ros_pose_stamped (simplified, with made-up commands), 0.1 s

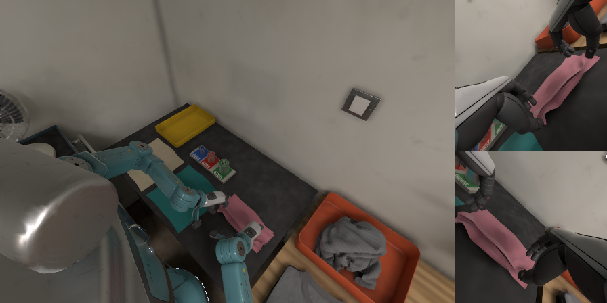R 461 -63 72, 11 3 -99, 98 17 12, 33, tips 15 23 125, 21 71 126, 4 71 125. L 424 103 73, 11 -1 -99, -99 5 -11, 30, tips 15 -24 125, 21 -69 125, 4 -70 125. Base. Camera 227 -239 903, 37 53 -76, 83 -56 1
right_pose: {position: {x: 0.4612, y: -0.0633, z: 0.0718}, orientation: {x: 0.641, y: 0.765, z: 0.046, w: 0.035}}
right_gripper: {position: 0.0327}
right_thumb: {thumb_x: 0.0153, thumb_y: 0.0230, thumb_z: 0.1247}
right_index: {index_x: 0.0209, index_y: 0.0706, index_z: 0.1256}
right_middle: {middle_x: 0.0043, middle_y: 0.0706, middle_z: 0.1253}
left_pose: {position: {x: 0.4244, y: 0.1026, z: 0.0726}, orientation: {x: -0.687, y: 0.724, z: -0.041, w: 0.040}}
left_gripper: {position: 0.0303}
left_thumb: {thumb_x: 0.0150, thumb_y: -0.0241, thumb_z: 0.1246}
left_index: {index_x: 0.0211, index_y: -0.0693, index_z: 0.1254}
left_middle: {middle_x: 0.0039, middle_y: -0.0697, middle_z: 0.1254}
base: {forward: 0.0000, left: 0.0000, turn_left: 0.000}

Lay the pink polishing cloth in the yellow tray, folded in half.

right_pose: {position: {x: 0.4613, y: -0.0633, z: 0.0548}, orientation: {x: 0.642, y: 0.765, z: 0.047, w: 0.037}}
right_thumb: {thumb_x: 0.0155, thumb_y: 0.0228, thumb_z: 0.1248}
right_index: {index_x: 0.0209, index_y: 0.0706, index_z: 0.1257}
right_middle: {middle_x: 0.0043, middle_y: 0.0706, middle_z: 0.1254}
left_pose: {position: {x: 0.4245, y: 0.1026, z: 0.0546}, orientation: {x: -0.687, y: 0.724, z: -0.044, w: 0.042}}
left_thumb: {thumb_x: 0.0151, thumb_y: -0.0238, thumb_z: 0.1247}
left_index: {index_x: 0.0211, index_y: -0.0686, index_z: 0.1249}
left_middle: {middle_x: 0.0038, middle_y: -0.0699, middle_z: 0.1247}
base: {forward: 0.0001, left: 0.0001, turn_left: 0.000}
